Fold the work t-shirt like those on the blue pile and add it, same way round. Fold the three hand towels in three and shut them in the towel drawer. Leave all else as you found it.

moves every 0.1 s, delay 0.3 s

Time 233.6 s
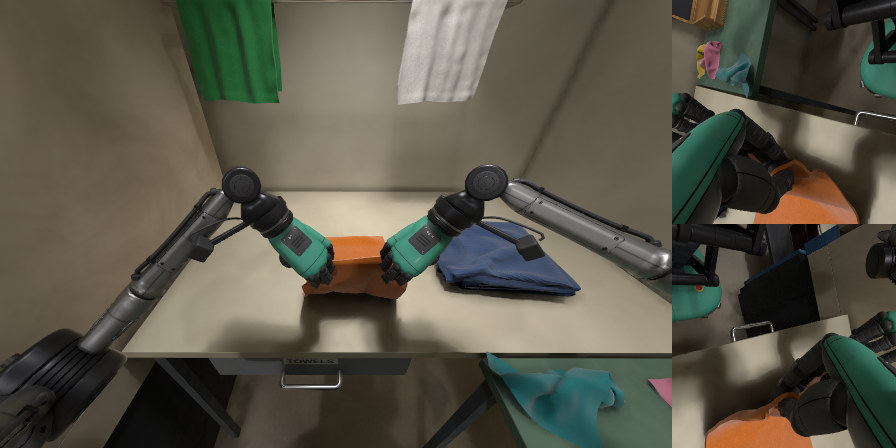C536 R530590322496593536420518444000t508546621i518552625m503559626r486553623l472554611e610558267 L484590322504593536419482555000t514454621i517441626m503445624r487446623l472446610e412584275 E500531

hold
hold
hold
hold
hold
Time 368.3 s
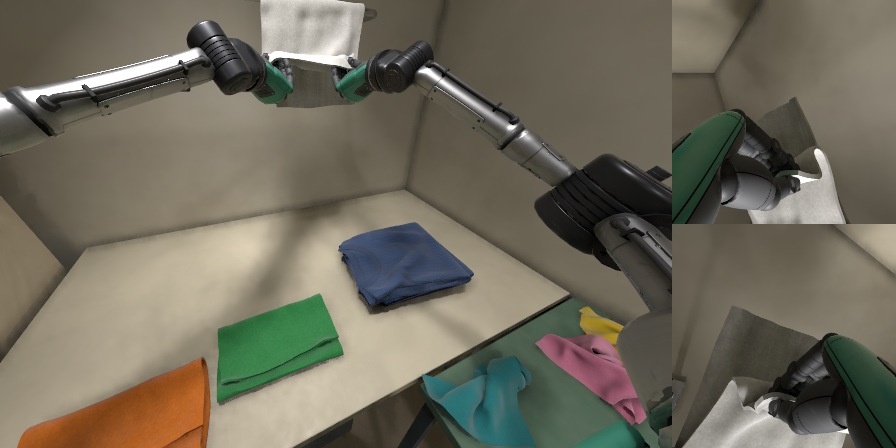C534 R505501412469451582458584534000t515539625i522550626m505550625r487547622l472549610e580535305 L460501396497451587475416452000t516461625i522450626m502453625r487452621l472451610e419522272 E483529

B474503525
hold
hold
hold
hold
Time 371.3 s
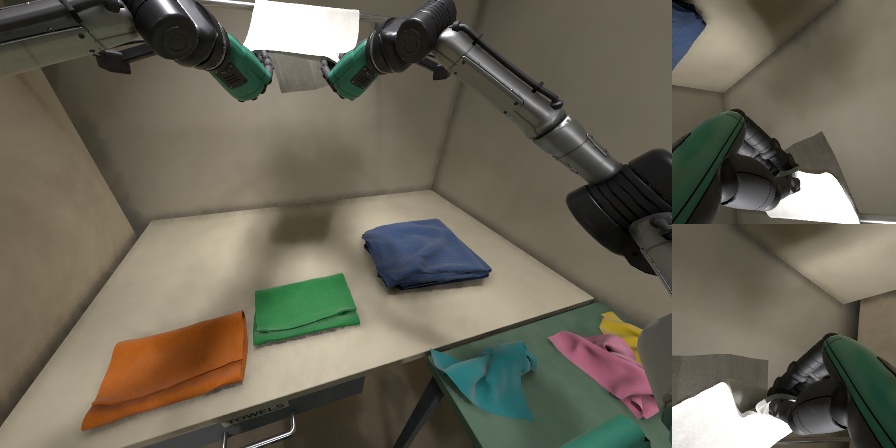C534 R499499389462467587455588514000t515540625i522550626m504550625r487547622l471550610e586533303 L454499374493467594466412467000t516461625i522449626m502453625r487451622l472451610e403519262 E483529

R499499491497499500500 L496499491
L498499497r501502500
hold
hold
hold
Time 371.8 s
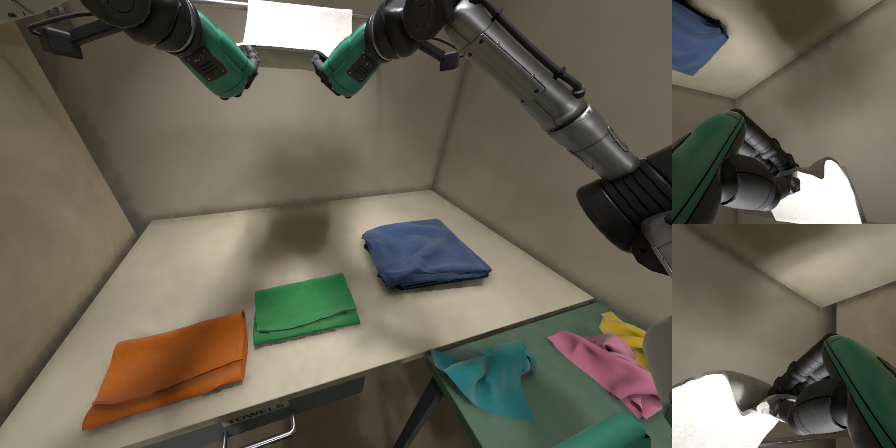C534 R496499379460475588454589504000t514540625i522550626m503550625r487547622l471551610e587531302 L451499365492475596462411474000t516461625i522449626m502453625r487451622l472451610e397519257 E483529

hold
hold
hold
hold
hold
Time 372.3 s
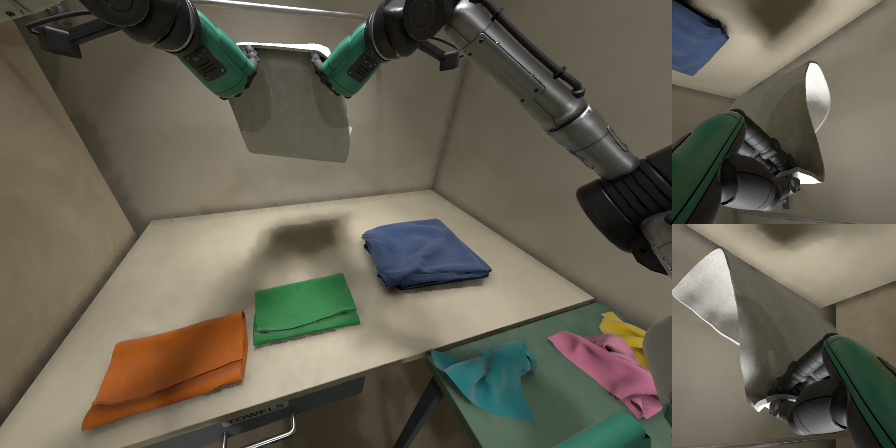C534 R496499379460475588454589504000t514540625i522550626m503550625r487547622l471551610e587531302 L451499365492475596462411474000t516461625i522449626m502453625r487452622l472451610e397519256 E483529

hold
hold
hold
hold
hold
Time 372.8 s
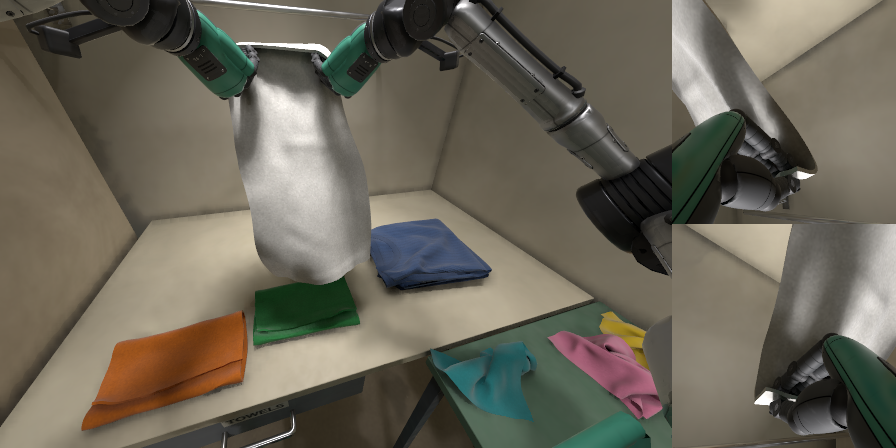C534 R496499379460475588454589504000t514540625i522550626m503550625r487548622l471551610e587531302 L451499365492475596462411474000t516461625i522449626m502453625r487452622l472451610e397519256 E483529

hold
hold
hold
hold
hold
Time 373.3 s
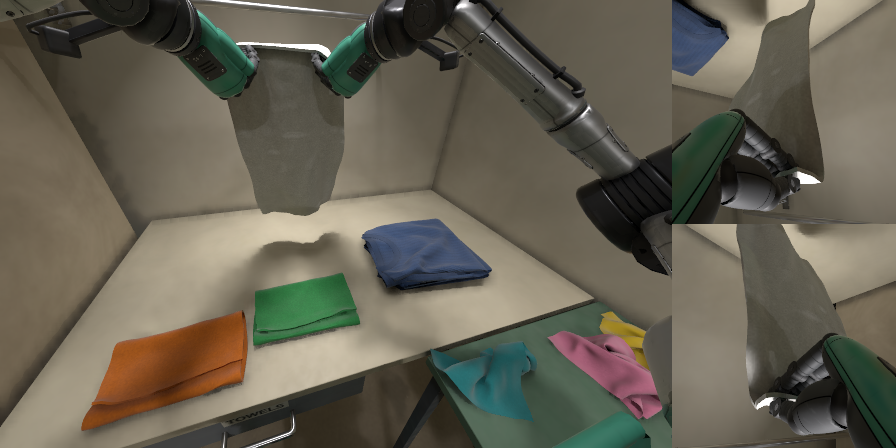C534 R496499379460475588454589504000t514540625i522550626m503550625r487548622l471551610e587531302 L451499365492475596462411474000t516461625i522449626m502453625r487452622l472451610e397519256 E483529

hold
hold
hold
hold
hold
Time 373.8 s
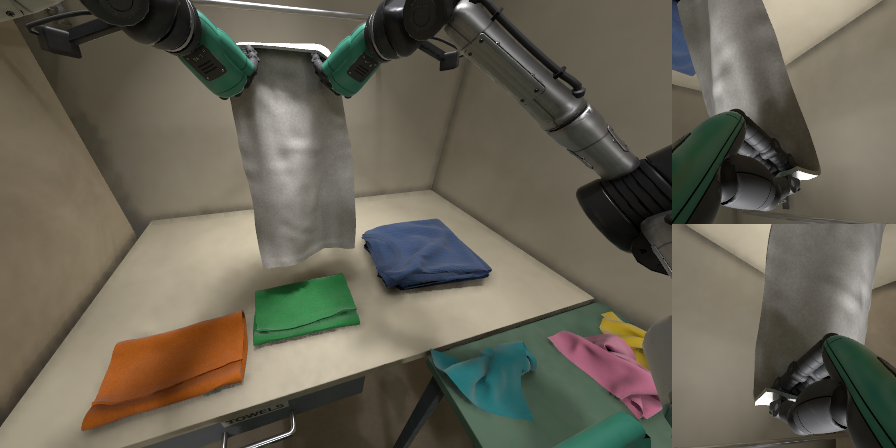C534 R496499379460475588454589504000t514540625i522550626m503550625r487548622l471551610e587531302 L451499365492475596462411474000t516461625i522449626m502453625r487452622l472451610e397519256 E483529

hold
hold
hold
hold
hold
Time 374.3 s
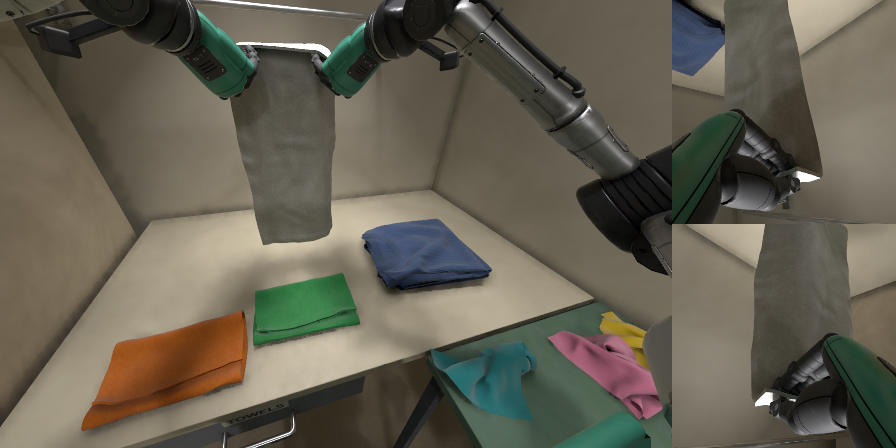C534 R496499379460475588454589504000t514540625i522550626m503550625r487548622l471551610e587531302 L451499365492475596462411474000t516461625i522449626m502453625r487452622l472451610e397519256 E483529

hold
hold
hold
hold
hold
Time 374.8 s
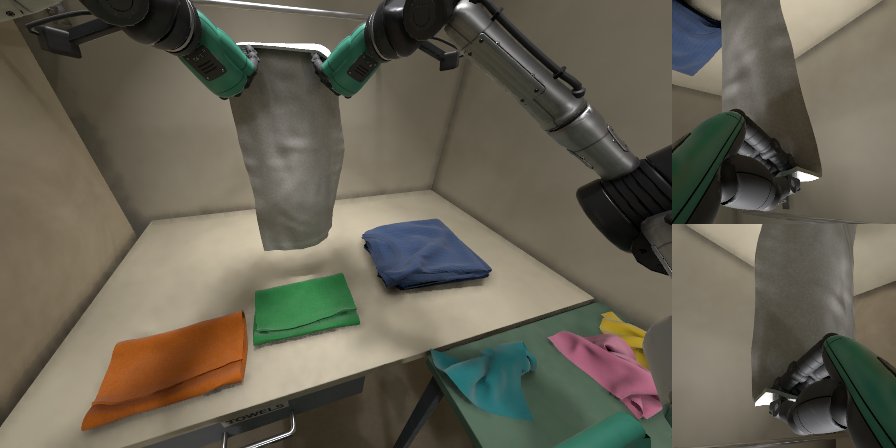C534 R496499379460475588454589504000t514540625i522550626m503550625r487548622l471551610e587531302 L451499365492475596462411474000t516461625i522449626m502453625r487452622l472451610e397519256 E483529

hold
hold
hold
hold
hold
